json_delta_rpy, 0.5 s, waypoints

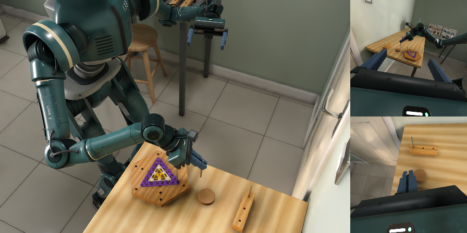R 583 -156 932, 61 33 -72, 48 -88 1, 3. L 355 212 1067, 41 -90 -13, -91 -41 -1, 110. Base. Camera 889 -725 1834, -40 55 -73, 81 58 0

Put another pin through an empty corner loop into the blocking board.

{"right": {"position": {"x": -144.7, "y": -1.2, "z": -2.7}, "rotation": {"roll": 0.5, "pitch": 1.1, "yaw": 10.6}, "grip": 0.00}, "base": {"forward": -0.2, "left": 0.2, "turn_left": 0.0}}
